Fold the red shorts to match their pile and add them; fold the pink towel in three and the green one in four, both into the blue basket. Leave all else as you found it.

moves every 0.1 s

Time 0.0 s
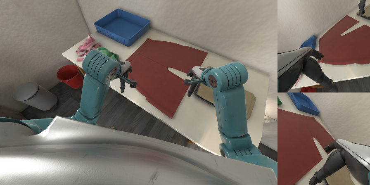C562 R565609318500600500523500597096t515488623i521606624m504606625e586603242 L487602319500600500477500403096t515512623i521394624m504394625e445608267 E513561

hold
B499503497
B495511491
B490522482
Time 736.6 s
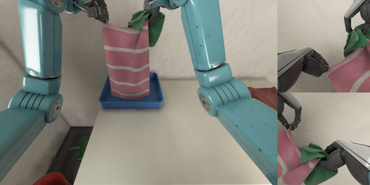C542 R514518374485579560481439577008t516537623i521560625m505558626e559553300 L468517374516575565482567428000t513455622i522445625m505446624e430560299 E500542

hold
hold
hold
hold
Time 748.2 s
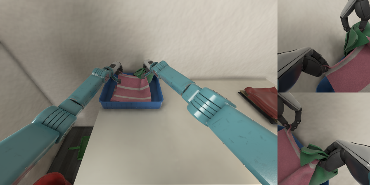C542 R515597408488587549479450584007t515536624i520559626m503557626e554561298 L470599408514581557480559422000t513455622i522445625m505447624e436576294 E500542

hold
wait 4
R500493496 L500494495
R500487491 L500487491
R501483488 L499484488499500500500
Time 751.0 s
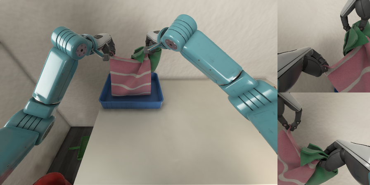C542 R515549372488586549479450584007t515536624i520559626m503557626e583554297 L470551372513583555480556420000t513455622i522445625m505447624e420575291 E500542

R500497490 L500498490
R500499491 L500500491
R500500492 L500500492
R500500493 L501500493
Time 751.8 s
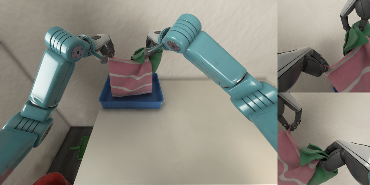C542 R515548368488586549479450584007t515536624i520559626m503557626e584555297 L470551368513583555480556420000t513455622i522445625m505446624e419576290 E500542

hold
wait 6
R500503504 L500502504
R500506509 L500505509
R500509512 L500507511
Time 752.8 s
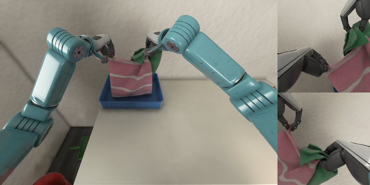C542 R515550369488587549479450584007t515536624i520559626m503557626e584555297 L470552369513583554480556420000t513455622i522445625m505446624e419576290 E500542

R500509512 L500508512
R500510512 L500509512
R500511512 L500510512
R500513513 L500512513
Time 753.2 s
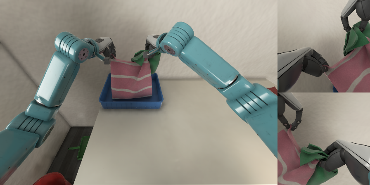C542 R515554374488587549479450584007t515536624i520559626m503557626e582557297 L470555374513583554480556420000t513455622i522445625m505446624e420577290 E500542

R500515514 L500514514
R500517514 L500517515
R500518515 L499519515
R500517515 L500520515
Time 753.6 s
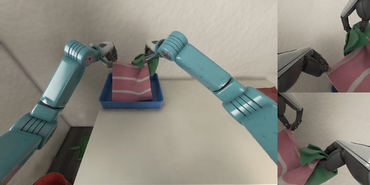C542 R515561381488587549479450584007t515536624i520559626m503557626e581560297 L470562381513583554480556420000t513455622i522445625m505447624e422579289 E500542

R500517515 L500519515
R500517515e495502500 L500517515
R500516515 L500516515
R500514515 L500516515501500499500
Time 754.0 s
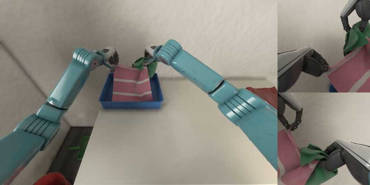C542 R515568387488587549479450584007t515536624i520559626m503557626e578561297 L470570387513583554480556420000t513455622i522445625m505447624e424580289 E500542

R500515515 L500515515
R500515515 L500514515501500500500
R500514515 L500513514
R500513514 L499513514501500500500
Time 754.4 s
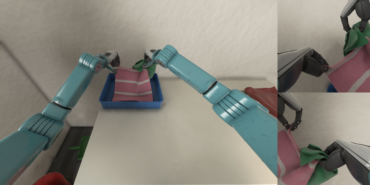C542 R515575394488587549479450584007t515536624i520559626m503557626e574562297 L470577394514582555480557420000t513455622i522445625m505447624e426580290 E500542

R500512513 L499513514
R500512512 L500512513
R500512512 L501512512501500500500
R500511512 L500511511
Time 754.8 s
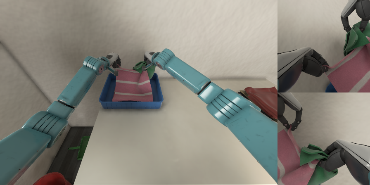C542 R515580399488587549479450584007t515536624i520559626m503557626e570563298 L470582399514582556480558421000t513455622i522445625m505447624e429579291 E500542

R500510511 L500511511
R500510511 L500510511
R500510511 L500510511501500499500
R500509511 L500509510
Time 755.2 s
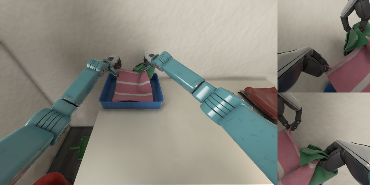C542 R515585404488587549479450584007t515536624i520559626m503557626e564562299 L470586404514581556480558421000t513455622i522445625m505447624e432577292 E500542

R500508510 L500509509
R500508509 L500508509
R500508508 L500508508
R500504505 L500505505
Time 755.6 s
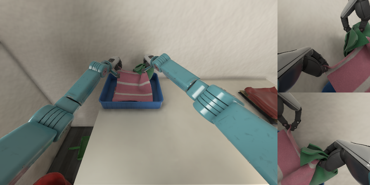C542 R515588408488587549479450584007t515536624i520559626m503557626e558559299 L470590408515581557480559421000t513455622i522445625m505447624e434575294 E500542

hold
hold
hold
R500501500
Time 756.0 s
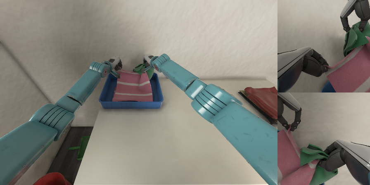C542 R515588408488586549479450584007t515536624i520559626m503557626e557559299 L470590408514581557480559421000t513455622i522445625m505447624e435574294 E500542

hold
hold
hold
hold
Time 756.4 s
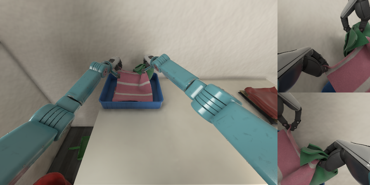C542 R515589408488587549479450584007t515536624i520559626m503557626e557559299 L470590408514581557480559421000t513455622i522445625m505447624e435574294 E500542

hold
hold
R500505500502500500500 L500505501
R501510501503500501500 L500510502
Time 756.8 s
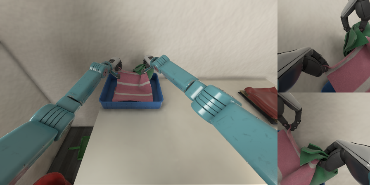C542 R515590408488586550479448583007t515536624i520559626m503557626e557560299 L470592409514581557480559421000t513455622i522445625m505447624e435574294 E500542

R501513501504500501500 L500513501
R500512500504500501500i499473487 L500512500
R499512498504500501500 L500512498
R500512496503500501500 L500511497
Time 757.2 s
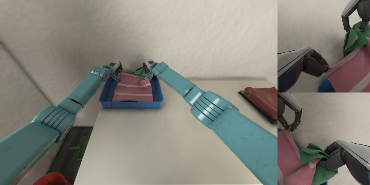C542 R515595408486582555480443580007t516536624i521559626m503557626e558564298 L470597408514581557480559421000t513455622i522445625m505447624e436576294 E500542

R499512493502500501500 L499511494
R499511490502500501500 L498512491
R498510488503500501500 L497511488
R499510487e514519493 L497511487
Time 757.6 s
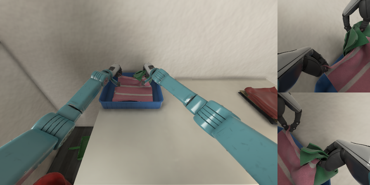C542 R514600404485580558481440578007t516537624i521559626m503557626e562572295 L469602404514581557480559421000t513455622i522445625m505447624e434581291 E500542

R499511487502500500500m502483491e512517492 L498511487
R499511487502500500500e509516492 L498511488
R498510488 L498510488
R499510489499500500500 L498511488498500501500
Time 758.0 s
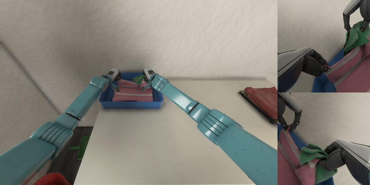C542 R514604399485579559481439577007t517537624i522559626m508557626e566579292 L468606399514581557480558421000t513455622i522445625m505447624e431587286 E500542

R499510489498500500500 L498511489
R499509489497500499500 L498510489498500501500
R498509489 L497510487497500500500e491507492
R498509489498500499500 L497509487497500500500e490507492
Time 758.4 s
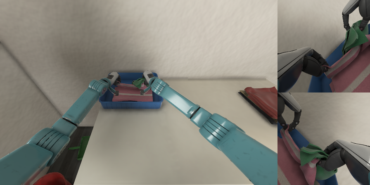C542 R513608394486581557480442579007t517537624i522559626m508557626e568582290 L467610394514583554480555419000t513455622i522445625m505447624e428591283 E500542

R498510488497500500500 L498510487497500501500
R498508489497500500500 L499509488
R499505493 L499505492499500500500
hold
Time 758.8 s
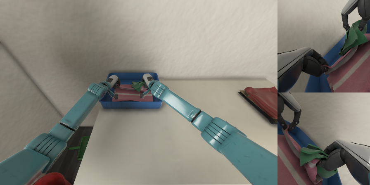C542 R513611390487583554480444581007t517536624i522559626m508557626e570585288 L467613390513585552480553418000t513455622i522445625m505447624e426594279 E500542

hold
hold
hold
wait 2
R500502496498500499500 L500503495498500501500
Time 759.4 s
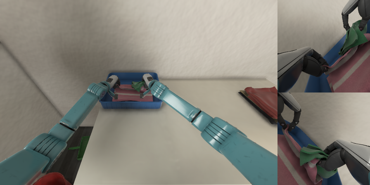C542 R513611390487583554480444581007t517536624i522559626m508557626e570585288 L466613389513585551479553418000t513455622i522445625m505447624e426594279 E500542

R499505491496500499500 L499506489496500501500
R498507488495500499500 L498507487495500501500
R498507488495500498500 L498506488495500501500
R499506490495499498500 L499505489495500501500
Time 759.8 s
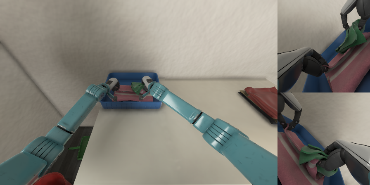C542 R512613385488587549479450584007t517536624i522559626m508557626e571586287 L466616384511588546479547414000t513455622i522445625m505447624e424596277 E500542

R499505491495500499500 L499505490495500501500
R499504492496500499500 L499505491496500501500
R499504492497500499500m497484492 L499504491497500501500
R500504493497500499500 L499503492
